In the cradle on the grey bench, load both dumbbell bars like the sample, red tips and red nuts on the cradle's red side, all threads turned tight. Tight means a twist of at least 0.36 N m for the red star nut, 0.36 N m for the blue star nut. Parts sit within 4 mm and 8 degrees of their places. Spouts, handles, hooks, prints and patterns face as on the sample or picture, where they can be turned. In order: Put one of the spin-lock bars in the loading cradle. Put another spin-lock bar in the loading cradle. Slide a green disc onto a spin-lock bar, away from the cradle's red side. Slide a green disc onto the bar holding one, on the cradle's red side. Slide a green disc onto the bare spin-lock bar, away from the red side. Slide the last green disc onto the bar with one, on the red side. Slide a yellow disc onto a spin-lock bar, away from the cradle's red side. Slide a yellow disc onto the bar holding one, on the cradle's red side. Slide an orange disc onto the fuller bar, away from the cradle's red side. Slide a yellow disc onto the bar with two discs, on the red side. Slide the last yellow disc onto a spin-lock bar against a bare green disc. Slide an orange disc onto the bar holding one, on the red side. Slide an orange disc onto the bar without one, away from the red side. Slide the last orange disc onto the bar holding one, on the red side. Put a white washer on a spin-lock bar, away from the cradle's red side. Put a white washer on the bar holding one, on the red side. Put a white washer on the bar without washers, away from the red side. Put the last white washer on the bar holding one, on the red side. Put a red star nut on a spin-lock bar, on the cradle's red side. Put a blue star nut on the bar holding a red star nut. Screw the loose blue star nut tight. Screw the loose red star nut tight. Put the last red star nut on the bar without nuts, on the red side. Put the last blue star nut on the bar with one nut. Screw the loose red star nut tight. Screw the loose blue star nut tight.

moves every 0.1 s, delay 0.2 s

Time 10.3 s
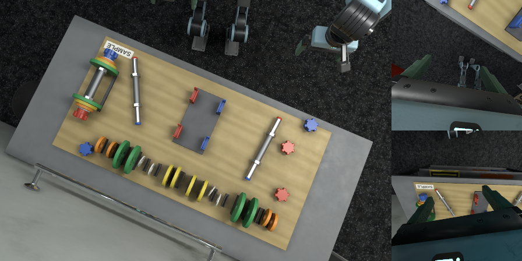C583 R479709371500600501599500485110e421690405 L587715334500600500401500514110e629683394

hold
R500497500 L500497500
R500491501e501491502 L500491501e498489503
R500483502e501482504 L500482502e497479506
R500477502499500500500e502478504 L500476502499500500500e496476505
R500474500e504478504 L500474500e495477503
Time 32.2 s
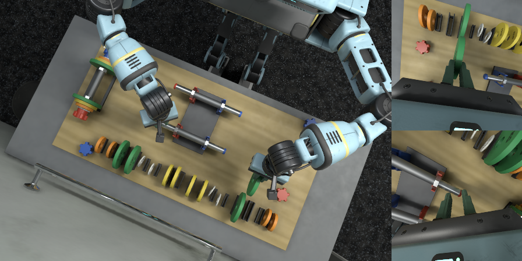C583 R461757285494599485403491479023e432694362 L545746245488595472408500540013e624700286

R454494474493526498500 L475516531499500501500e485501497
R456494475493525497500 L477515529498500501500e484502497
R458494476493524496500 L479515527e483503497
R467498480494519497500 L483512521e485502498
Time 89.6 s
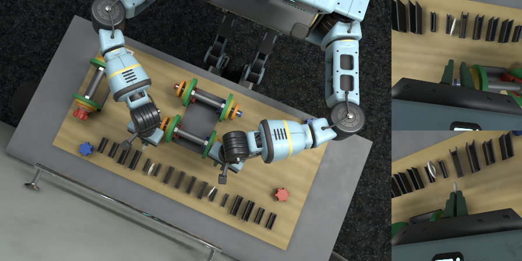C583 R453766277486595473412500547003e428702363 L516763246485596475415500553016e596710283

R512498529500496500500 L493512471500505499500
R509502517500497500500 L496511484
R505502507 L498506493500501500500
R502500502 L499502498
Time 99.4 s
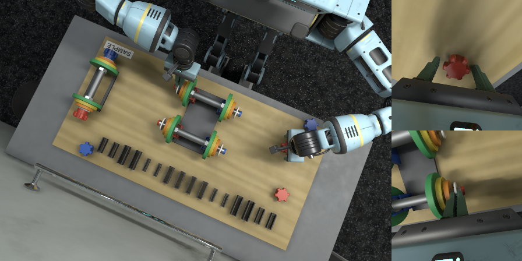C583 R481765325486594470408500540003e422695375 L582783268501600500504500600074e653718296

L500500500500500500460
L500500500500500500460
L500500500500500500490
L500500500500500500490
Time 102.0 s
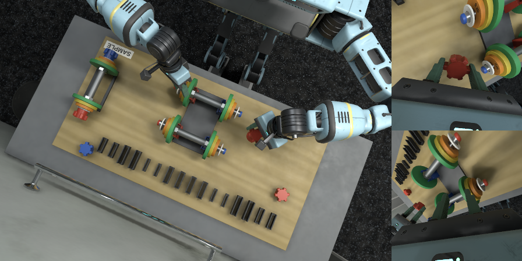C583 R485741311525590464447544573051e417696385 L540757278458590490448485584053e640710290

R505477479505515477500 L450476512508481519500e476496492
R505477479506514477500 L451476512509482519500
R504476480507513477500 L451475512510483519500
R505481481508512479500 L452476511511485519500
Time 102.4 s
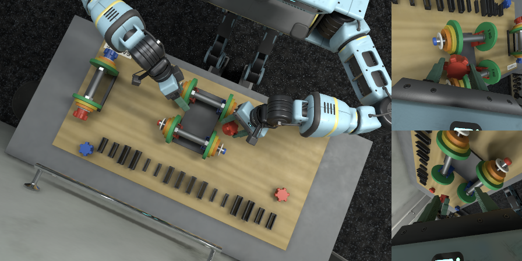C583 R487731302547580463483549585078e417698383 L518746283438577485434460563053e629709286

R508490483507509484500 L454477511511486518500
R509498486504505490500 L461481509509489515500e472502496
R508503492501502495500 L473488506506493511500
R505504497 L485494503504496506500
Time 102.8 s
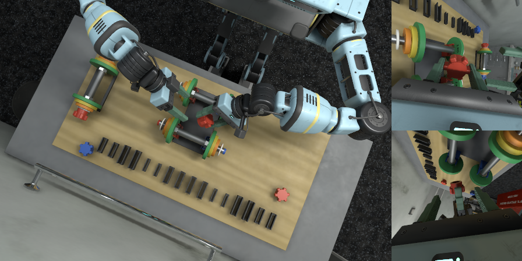C583 R490726294560571464506541591078e418701379 L498736288424562482437435542053e615711283

L494499501
L499500499500500501500
R500500500
hold
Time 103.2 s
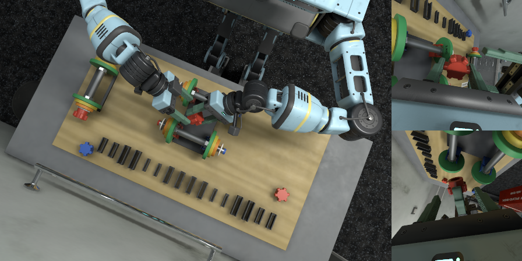C583 R491727294561570463508541591078e418701378 L494735289421558481439430537053e612711283

R501501500501500500500
R501503500
R504507497501500500500
R510513494
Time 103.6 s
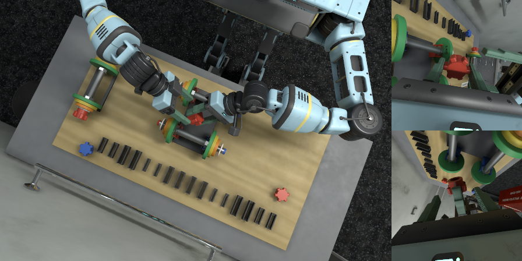C583 R492727294561570464508540591078e418701378 L494735289421558481440430537053e613712283

R514517491
R514517491
R512514492
R508509495
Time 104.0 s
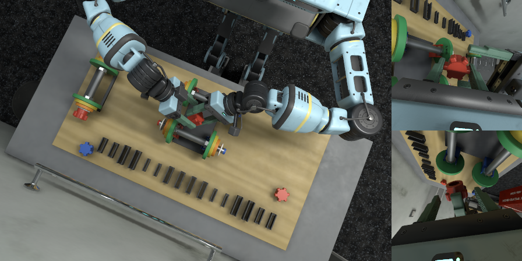C583 R497734290561571464508540592078e420703373 L494735288421558481440430537053e613712283

R504505498
R501502499
hold
R500500500
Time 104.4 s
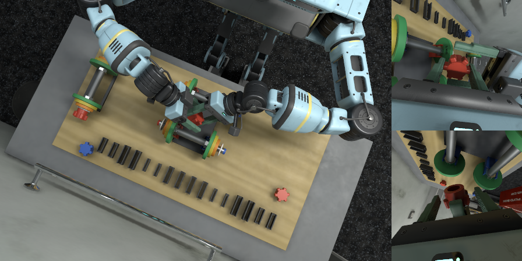C583 R499737289561571464508540591078e422704371 L494735289421558481440430537053e613712283

R500500500500500500460
R500500500500500500460
R500500500500500500460
R500500500500500500460
R500500500500500500490
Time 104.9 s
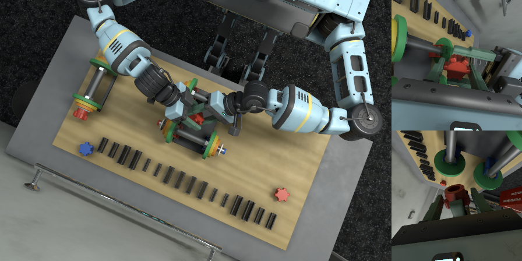C583 R499737289561571464508540591051e422704371 L494735289421558481440430537053e613712283

R500500500500500500490
R500500500500500500490
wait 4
L500500501500500500519
hold
hold
hold
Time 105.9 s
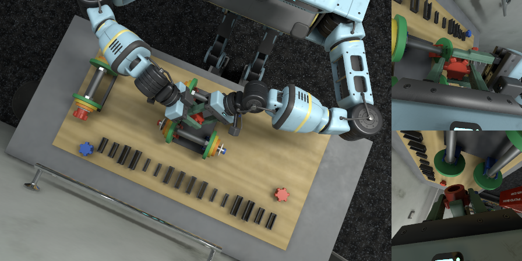C583 R499737289561571464508540591051e422704371 L494735289421558481440430537068e613712283

R497502500499499501500 L503497500
R490506499497497503500 L509493502
R483509500492493509500 L520492504501501497500
R478511502484486517500e494498511 L533493504502502493500
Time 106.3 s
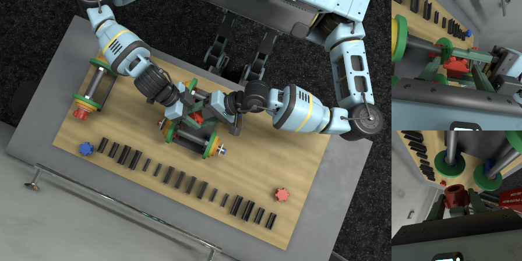C583 R497738288560571464505542591051e421705371 L496734289421558481440430537072e614711283

R475512504479480523500e492498515 L542501502503505487503
R473512505478477527500 L548515500505509480500
R472513505480476529500 L551524499507512475500
R472512505481475530500 L552526499508513474500
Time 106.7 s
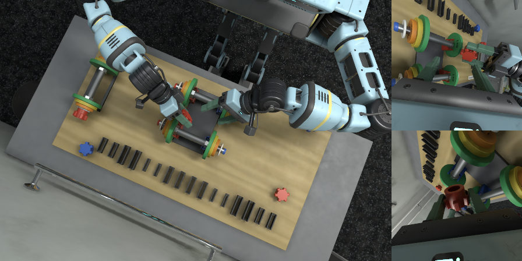C583 R487744290548577457465561571051e418705377 L513735290432573490430440539075e626708285

R471512505483474530500 L553525499509513474500e511497504
R471512505484474531500 L554524499510513474500
R471513505486474532500 L554523499510513475500
R472512505489473532500 L554524499510513475500
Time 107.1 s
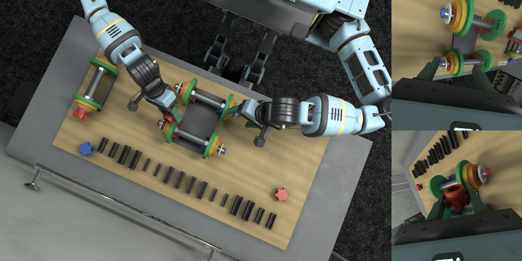C583 R474749292529582450418548531051e415706383 L537745290464593512420463548075e632707287

R472512505491473532500e497497510 L555523498511514475500
R471512506493473533500e497495511 L555521498512514475500
R473512505495473533500 L555521498512513476500
R475514504497474534500 L555521498512513476500e501502499
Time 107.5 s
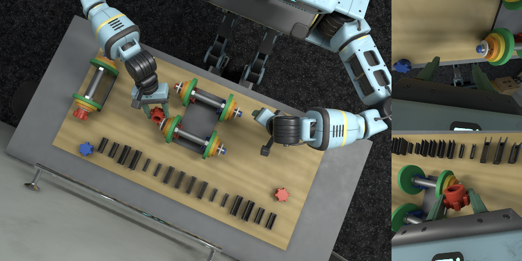C583 R461755294510583445401504487051e413705388 L560755290503595531422483560075e634710287

R479515502498474534500e500499501 L555519497513513476500e498492500
R484518500500474534500e502498495 L554518496513513476500e496487501
R489521498503474534500 L553517496513513477500e491488499
R494523495505475533500 L551516496514512478500e491489499
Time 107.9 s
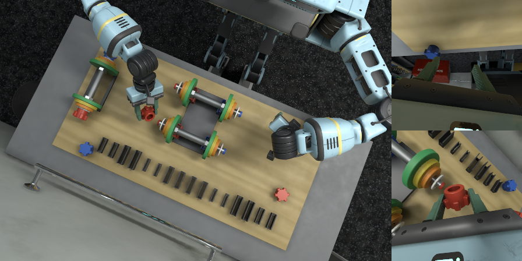C583 R452762295490581442425456451051e413704388 L584763289541580544431496572075e634708288

R499521494505480527500 L541514497511509482500e490493498
R501516496503488518500 L527512499506506489500e493499498
R502509497502494509500 L514508500503503495500e496499499
R501505500501498503500 L506504501501501498500e500500500
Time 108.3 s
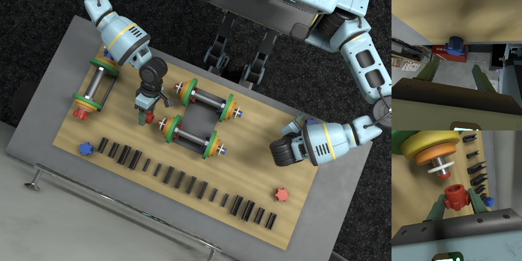C583 R451771293475577442466437431051e416704380 L601769288565559548441499581075e631705287

L501501500
hold
hold
R506499498 L501504501500499500500
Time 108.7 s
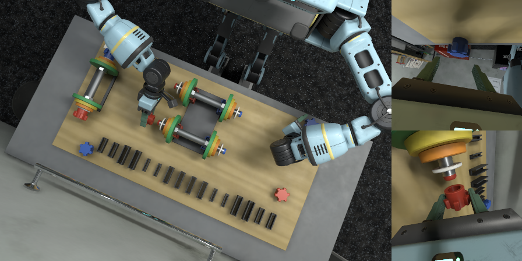C583 R451772293474577442469436429051e417704379 L603771289567557548442499581075e631705287

R511499497 L502508502
R512500496501500500500 L505512503500499500500
R510500496 L507515504
R508500496 L507516505
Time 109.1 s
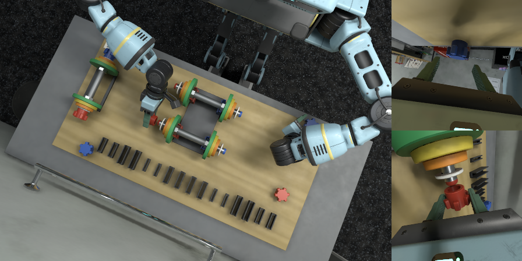C583 R454772292475578442469437429051e418704376 L604774289566557549441499580075e632707287

R506500498 L506515505
R504500499504499498500 L505512504
R502500500509499496500 L504508503500500500460
R501502502517500492500 L502504502500500500460
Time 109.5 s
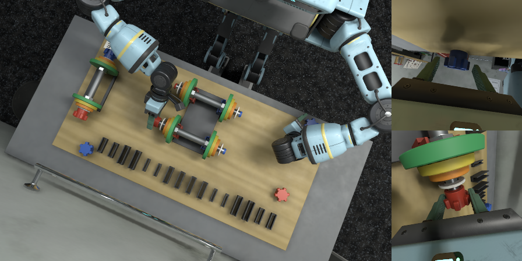C583 R457772291476579444468439427051e420704374 L607780291566557549440500580075e633710287

R501502503524501489500 L501501500500500500460
R501501503526501489500 L500500500500500500460
R502501502524500489500 L500500500500500500490
R502500501514500493500 L500500500500500500490
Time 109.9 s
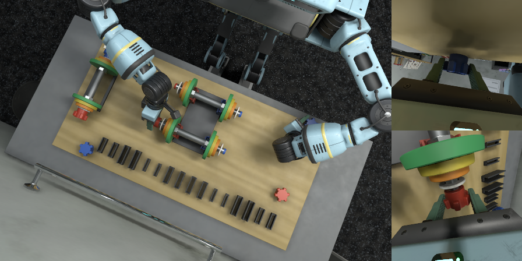C583 R457773292488596473462470413051e424702369 L607781292566557549440500580053e634711287

L500500500500500500490
R500500500500500500500
hold
hold
hold
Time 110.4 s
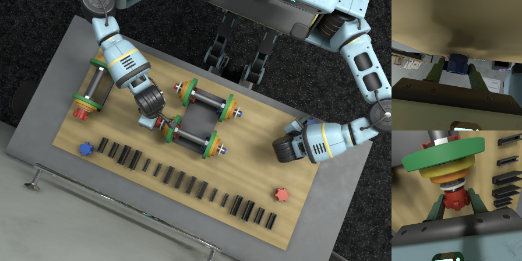C583 R458773292494599485460484410051e425702366 L607781292566557549441500580053e634711287

hold
R502500499
R503500499
hold
R503500499
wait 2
L498494497
L493487495500500501500
L484483491502500505500
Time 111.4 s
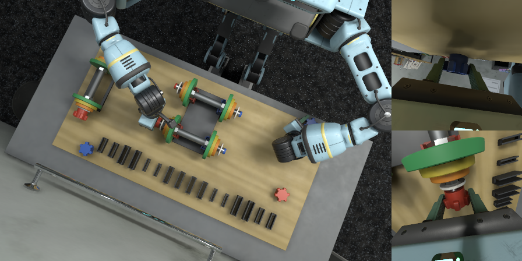C583 R458773292494599485460484410051e425703366 L607781292566557549441500580053e633711287

L475483488505501511500e490492498
L464489485508502521500e488495497
L455495483510504529500
L452498482510505532500
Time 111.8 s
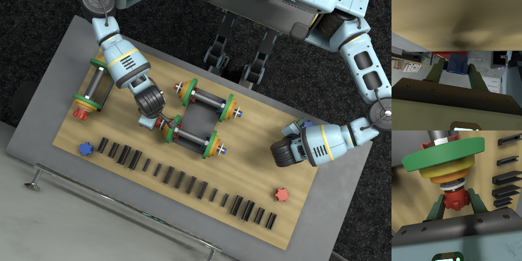C583 R458773292494599485460484410051e425703366 L598774287559562552442488581053e630708286

L450499481509506533500
L449499481506507534500e488510496
L449498481504507535500e489507497
L449498480501508534500
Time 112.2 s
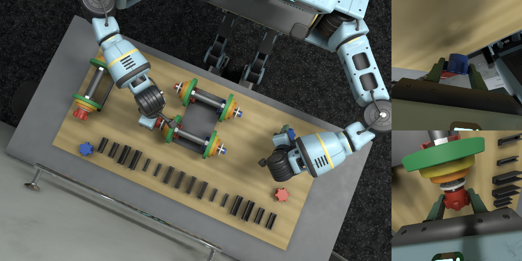C583 R458773292494599485460484410051e425703366 L577773279529576558464453580053e625712284

L449498480499508534500
L449497480497508534500
L450497480495508534500
L452497480492508532500e489512498
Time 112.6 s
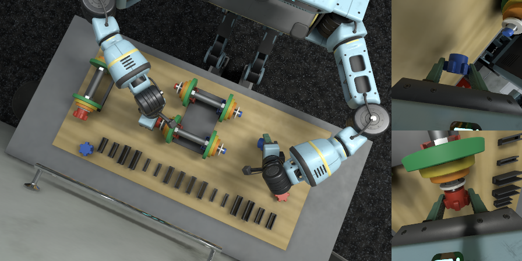C583 R458773292494599485460484410051e425702366 L554771270494582557502443582053e619717283

Re503497498 L456497482491507529500e488510498
L467499487493504521500
L480501493496502512500
L491502498498501505500
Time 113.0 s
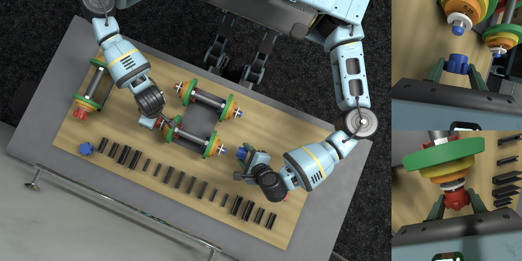C583 R458773292494599485460484410051e426702366 L534770262464579550534461586053e614722282

hold
hold
L501500499
hold
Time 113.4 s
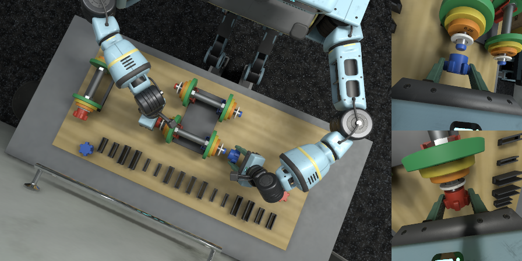C583 R458773292494599485460484410051e426702366 L530770261459577549537466586053e613723282

L500500500
L497500502500500501500
L493500504
L491500504
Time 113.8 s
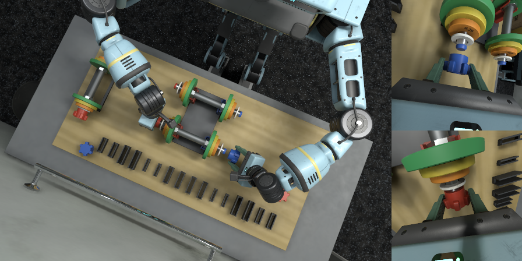C583 R458773292494599485460484410051e426702366 L530771262459577549538466586053e613723282

L492499504500499500500
L493499503
L495499502499500501500
L497500501496500502500
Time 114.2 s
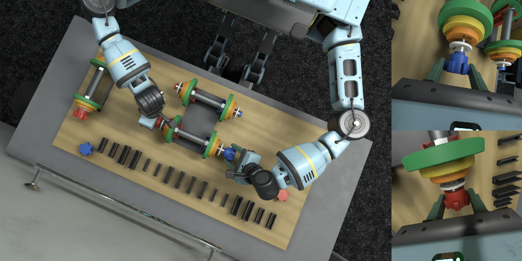C583 R458773292494599485460484410051e426702366 L526770263459577548537466586053e611723282

L498500499491500504500
L498500498483500508500e523493502
L497501497476500511500
L497500497474499512500
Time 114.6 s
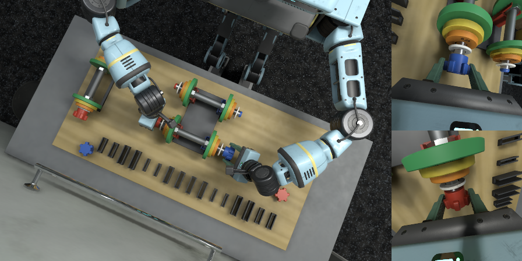C583 R458773292494599485460484410051e426702366 L525771263454581536539482590053e617722283

R504500498 L498500498477499511500
L498499499487500507500
L498499500496500502500
Le500496500
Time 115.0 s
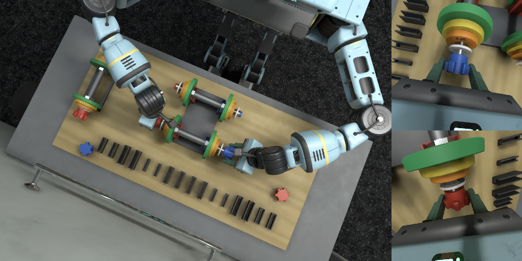C583 R458773292494599485460484410051e426702366 L525771262442581510539517590053e628721285

hold
hold
R504500499500500500510 L498500501500500501510
R504500499500500500507 L498500501500500501505
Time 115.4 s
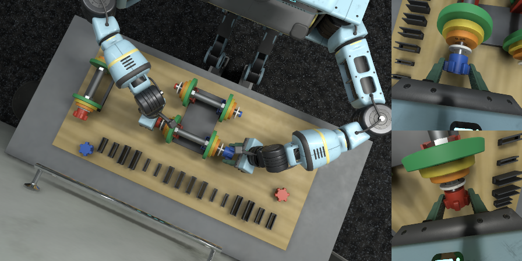C583 R458773292494599485460484410051e426702366 L525771262442581509539517590053e628720285

R502500499
hold
R499500500500500499500 L500500500500500498500
R501498500497499491500 L501497500498499493500
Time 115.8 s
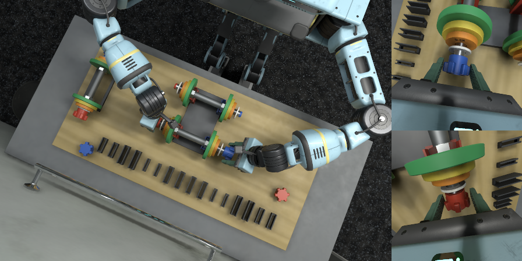C583 R459773291494599485460484410058e426702365 L524771262441581509539518590058e628720285

R503495500494497482500 L501495501496498487500
R503494501493496479500 L501494501496497484500
R503494501493497480500 L501495500496497484500
R503496502496498487500 L500497497497499490500
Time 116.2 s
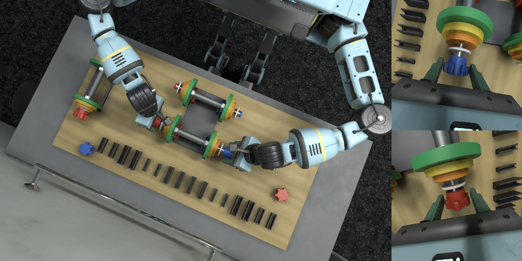C583 R460771292516596479460487409058e420707372 L525769263455589504539515591058e622714284

R503503503 L498502495
R502522500 L498521493e495506499
R499539495 L498538493
R497532492 L500532500
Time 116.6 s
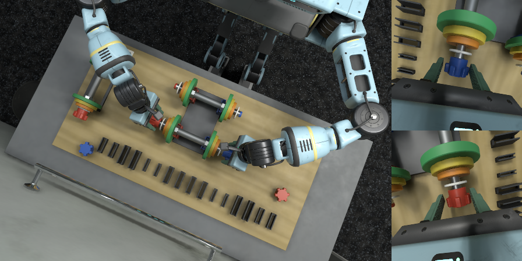C583 R461773292527593475460487409058e417711376 L524771261464593502540514591058e617712283

R496508490 L503510507
R499476495 L504479510
R503460502e499480505 L502461508
R504468505e497483507 L500471502
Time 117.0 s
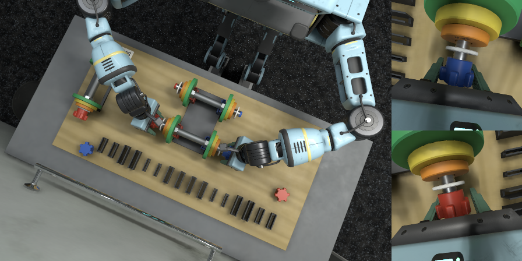C583 R460778290528593477461489409059e418714374 L524776262463593501539514591059e618714283

R504493508e498494506 L496492494
R502522503 L494520490
R499540497 L496539493e494516498
R497531492 L499531500
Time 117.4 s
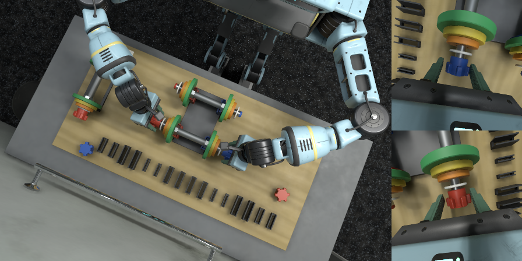C583 R462773291527593475460487409058e418711375 L524772261464593502540514591058e617713283

R496507490 L503508509
R500476495 L504478510
R502459501 L503461508
R504468506 L500471502
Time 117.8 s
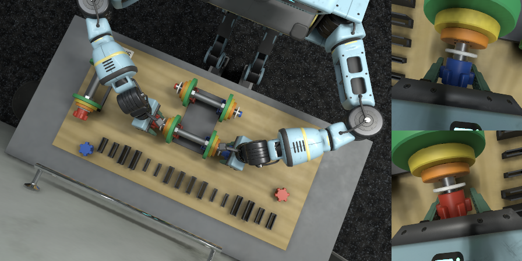C583 R461778289527593476461489409058e419713373 L524775263463593502539514591058e618714283

R504492507 L497493494
R502522503500500500500e499506501 L495520490e492509498
R499539497e502514494 L496538493e494514498
R497530492 L500531500e499512499
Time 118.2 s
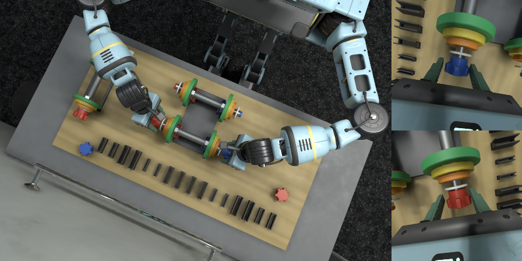C583 R462773291527593475460487409058e418711375 L523772262464593502540513591059e616713283

R496507490 L503508507
R499477495 L504479510
R502459502 L502461508
R503465506 L500470502
